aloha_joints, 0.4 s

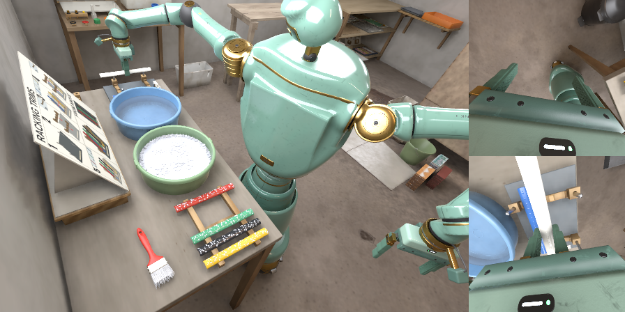R joints 78 112 -86 72 -103 92 -49, 199 -749 902, 0 1 -100, -35 -94 -1, 23. L joints 41 120 -47 130 124 -76 59, 300 470 936, 1 0 -100, 34 -94 0, 110. Torso joints 256. Base. Camera 823 216 1520, -63 -33 -70, -59 79 15
[0.724, 2.091, -0.817, 2.262, 2.164, -1.319, 1.023, 1.00, 1.369, 1.959, -1.502, 1.253, -1.798, 1.598, -0.847, 0.21, 0.256, 0.000, 0.000, 0.000]

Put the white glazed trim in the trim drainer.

[0.727, 2.095, -0.815, 2.263, 2.168, -1.320, 1.022, 1.00, 1.416, 1.964, -1.554, 1.262, -1.802, 1.578, -0.840, 0.00, 0.255, 0.000, 0.000, 0.000]
